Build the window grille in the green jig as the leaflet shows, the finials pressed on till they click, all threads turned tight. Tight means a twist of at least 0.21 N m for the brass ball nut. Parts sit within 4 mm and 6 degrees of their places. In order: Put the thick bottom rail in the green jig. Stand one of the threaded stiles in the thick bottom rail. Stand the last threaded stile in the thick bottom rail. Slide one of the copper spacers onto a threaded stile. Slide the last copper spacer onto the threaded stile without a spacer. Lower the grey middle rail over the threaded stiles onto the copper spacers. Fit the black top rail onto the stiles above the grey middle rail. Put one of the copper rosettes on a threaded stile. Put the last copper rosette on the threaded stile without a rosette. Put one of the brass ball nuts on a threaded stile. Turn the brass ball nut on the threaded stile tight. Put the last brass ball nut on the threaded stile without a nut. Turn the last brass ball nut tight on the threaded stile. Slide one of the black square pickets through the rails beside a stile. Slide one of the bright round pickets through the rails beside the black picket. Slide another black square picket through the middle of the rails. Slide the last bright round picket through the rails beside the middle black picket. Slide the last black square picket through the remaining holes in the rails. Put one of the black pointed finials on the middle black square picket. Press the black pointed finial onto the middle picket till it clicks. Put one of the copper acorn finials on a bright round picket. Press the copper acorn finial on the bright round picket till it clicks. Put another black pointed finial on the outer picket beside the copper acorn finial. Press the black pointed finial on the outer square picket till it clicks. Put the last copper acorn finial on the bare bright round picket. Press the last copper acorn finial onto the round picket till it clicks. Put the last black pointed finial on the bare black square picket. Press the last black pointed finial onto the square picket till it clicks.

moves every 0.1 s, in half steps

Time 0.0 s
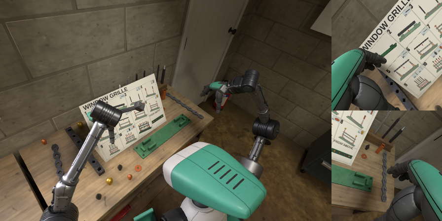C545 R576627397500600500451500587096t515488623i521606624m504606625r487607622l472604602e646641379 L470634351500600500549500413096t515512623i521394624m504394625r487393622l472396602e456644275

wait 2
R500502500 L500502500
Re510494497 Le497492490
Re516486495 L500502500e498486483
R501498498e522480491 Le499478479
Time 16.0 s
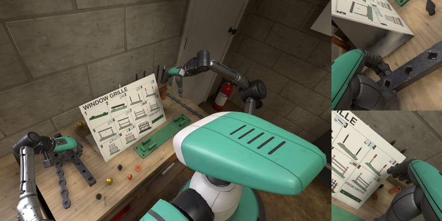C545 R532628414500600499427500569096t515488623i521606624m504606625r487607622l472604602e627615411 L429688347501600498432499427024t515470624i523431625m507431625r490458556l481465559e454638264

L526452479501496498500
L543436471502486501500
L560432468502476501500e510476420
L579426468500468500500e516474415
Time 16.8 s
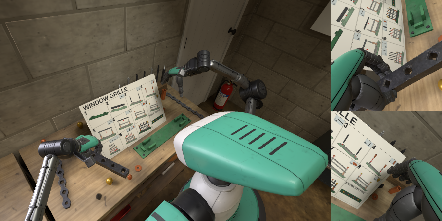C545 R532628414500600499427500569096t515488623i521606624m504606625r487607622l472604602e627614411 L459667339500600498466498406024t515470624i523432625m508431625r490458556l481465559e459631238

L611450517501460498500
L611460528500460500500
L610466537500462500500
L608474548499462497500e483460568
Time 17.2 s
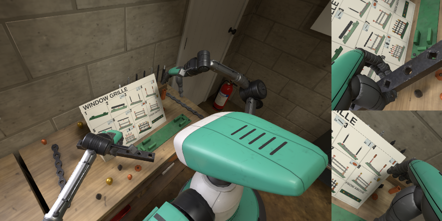C545 R532627414500600499427500569096t515488623i521606624m504606625r487607622l472604602e627614411 L481661346500600498493498400024t515470624i523432625m508431625r490458556l481465559e458628241

L605480556499460497500e484450593
L603488562500460500500
L600496567500462500500
L593502574500464500500
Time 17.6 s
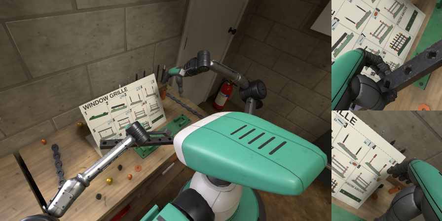C545 R532627414500600499427500569096t515488623i521606624m504606625r487607622l472604602e627615411 L502661359500600497521497402024t515470624i523432625m508431625r490458556l481465559e456618264

L586506577500464500500e529460647
L585512578501464498500e545468645
L580516582501466498500e561474639
L574524583500468500500e569486630
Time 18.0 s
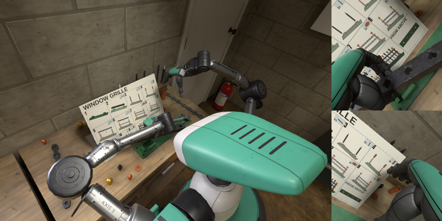C545 R532627414500600499427500569096t515488623i521606624m504606625r487607622l472604602e627615411 L519666377501600497544497410024t516470624i523432625m508431625r490458556l481465559e465612294

L567528583500468500500e579500620
L561532582500468500500e580512607
L552534580502470501500e584520594
L544536568502474501500e569546577
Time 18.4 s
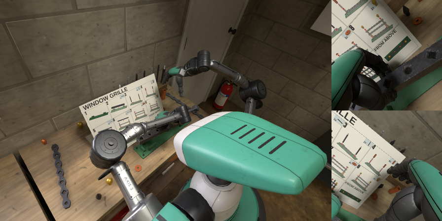C545 R532627414500600499427500569096t515488623i521606624m504606625r487607622l472604602e627615411 L531676394500600497563497422024t516470624i523431625m508431625r490458556l481465559e481614318

L532532553502476501500e552562559
L517526533501480498500e532564538
L507518519501486498500e519550522
L501504506e507522507
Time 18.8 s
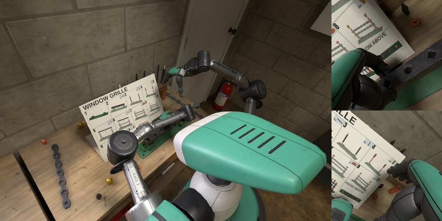C545 R532628414500600499427500569096t515488623i521606624m504606625r487607622l472604602e627615411 L534683401501600497572497430024t516470624i523431625m508432625r490458556l481465559e489627327

L501492498502498501500
L499486497
hold
hold
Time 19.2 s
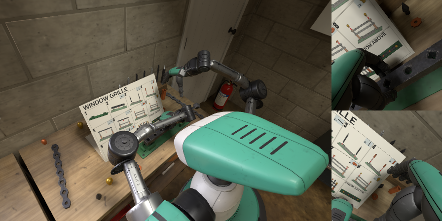C545 R532628414500600499427500569096t515488623i521606624m504606625r487607622l472604602e627614411 L534683401501600497572497431024t516470624i523432625m508432625r490458556l481465559e490628327

hold
L501488496
hold
hold
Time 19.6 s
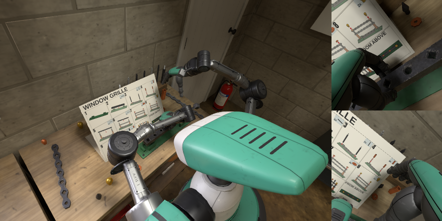C545 R532628414500600499427500569096t515488623i521606624m504606625r487607622l472604602e627614411 L534683401501600497572497431024t516470624i523432625m508432625r490458556l481465559e489628327

hold
hold
L499490497
L499492497501500503500e499514502
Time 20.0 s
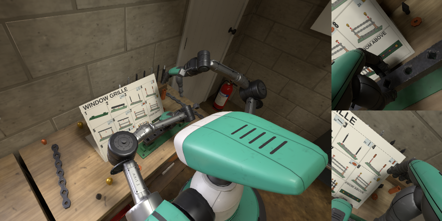C545 R532628414500600499427500569096t515488623i521606624m504606625r487607622l472604602e627614411 L534684401501600497572497431024t516470624i523432625m508432625r490458556l481465559e489628327

L499494497502500504500e499522502
L501494496
L499494497503500502500
L502496497
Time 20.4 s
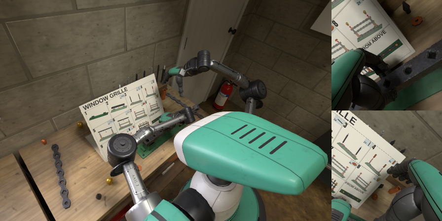C545 R532628414500600499427500569096t515488623i521606624m504606625r487607622l472604602e627614411 L534685401499600498572500431024t516470624i523432625m508432625r490458556l481465559e489631327

L502496497
L501496498
L501498498
L501498498
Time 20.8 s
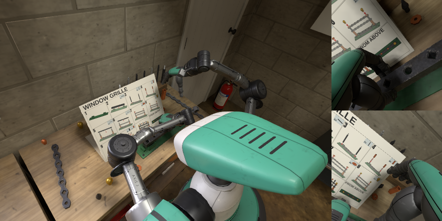C545 R532628414500600499427500569096t515488623i521606624m504606625r487607622l472604602e627615411 L534687401499600498572500431024t516470624i523432625m508432625r490458556l481465559e489632327

L502498497
L501498498e500520500
L501500498
L499500497
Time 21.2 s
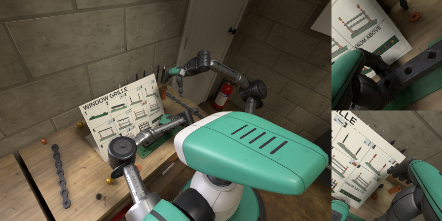C545 R532628414500600499427500569096t515488623i521606624m504606625r487607622l472604602e627614411 L534690401499600498572500431024t516470624i523432625m508432625r490458556l481465559e489636327

L499498497
L502498497
L502500497
L501500498e502516501
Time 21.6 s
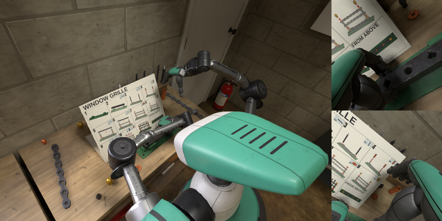C545 R532628414500600499427500569096t515488623i521606624m504606625r487607622l472604602e627614411 L534692401499600498572500431024t516470624i523432625m508432625r490458556l481465559e489637327

L501500498
L501498498
L501494498
hold
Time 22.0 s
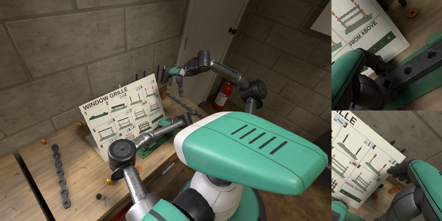C545 R532627414500600499427500569096t515488623i521606624m504606625r487607622l472604602e627614411 L534693401499600499572500431024t516470624i523432625m508432625r490458556l481465559e489640327

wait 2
Rm500499500
Ri498500500m500485500r500492501l500499501
Ri496500500m500453485r500462496l502480507
Ri495500500m501445465r502437471l505448498
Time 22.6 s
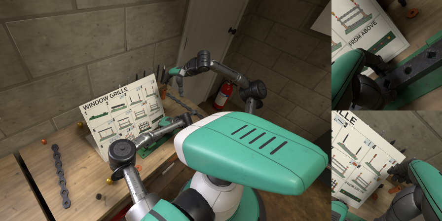C545 R532628414500600499427500569096t515488623i520606624m504596625r487601622l472603603e627614411 L534693401499600499572500431024t516470624i523432625m508432625r490458556l481465559e489640327

Rm502458453r502447450l507438471
Ri498500500m502483464r502474452l505459452
Rm501495483l502486462
Rm501499495r501500491l500500483
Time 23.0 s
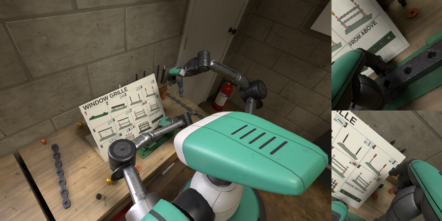C545 R532628414500600499427500569072t515488623i516605624m506544576r489540570l478538565e627614411 L534693401499600499572500431024t516470624i523432625m508432625r490458556l481465559e489640327

hold
Rt500505501i500495501m500500499r500500498l501501497 L501500498t502479493i499512497m499511496l500501501
Rt500511501i500489501 Lt500499500i500501500m500501500l500499500
Rt500512501i500488501 L499498497t500501500i500499500m500499500l500499500
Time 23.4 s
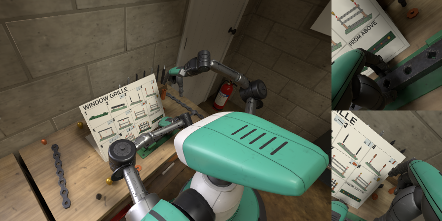C545 R532627414500600499427500569063t515493624i516599625m506544574r490540566l479539560e627614411 L534693401499600499572500431025t516471624i524431626m507431626r490458556l480465559e489640327

Rt500513500i500487500 Lt500501500i500498500m500499500l501500500
R491496506t500512500i500487500 L501496498t500501500i500498500m500498500l501500500
R473492516t500513500i500487500 Lt500502500i500498500m500498500
R451490527t500513500i500487500 L501486498t500509500i500494500m500493500r500500503l500499500
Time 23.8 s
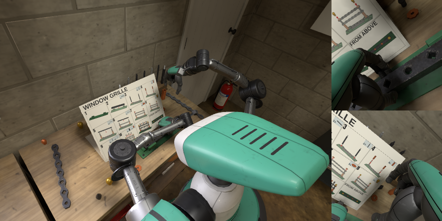C545 R530627415500600499427500569039t515509624i516582625m506544574r490540566l479539559e625614411 L534693401499600499572500431030t516473624i524428626m508428626r490458556l480465559e489640327

R430492537t500512500i500488500 L498468499t500508500m499495500r500501504l499498501
R415494544499498502500t500510500i500489500 L488456492t499505500i500497500m499498500r500503505l499497501
R407494546t500509500i500496500e421476503 L469456482i500501500m499502500r500501506
R402494545t500503500i500496500 L447458467i500503500
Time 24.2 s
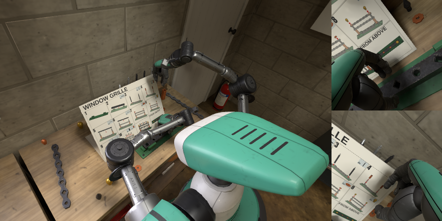C545 R513626424500600498427501568019t515522624i516570625m506544574r490540566l479539559e611610413 L531686399499600499572500431042t515480624i524424626m507424626r490460562l479462560e486637325

R399492543t501509498i501489498m500500499r500500499 L428460452r500499503
R398494540t500501500i499499500m500500501r500501500 L416464442r500500502
R398494538t500507499i500494499m500500499 L414468438
R397498535502498504500t501521494i502482494m500500497r500500498l500500498e400490474 L415470436500500500500e432488418
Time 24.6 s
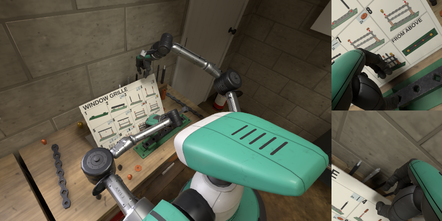C545 R492625433500600498427501568012t515527624i516565625m506544574r490541566l479539559e590607410 L515678388499600499572500431040t515480624i524426626m506426626r490459565l479461560e472635312

R396502529t500503500i500497500m500500499r500499500l500500501 L415472436r500500501e438486413
R400516520t500493502i499508502m500500502r500500501l500500501 L414474435e444490407
R405538509501500503500t499487503m500500502 L415476433e452494403
R427558502m500500501 L415478433500500500500e460496398
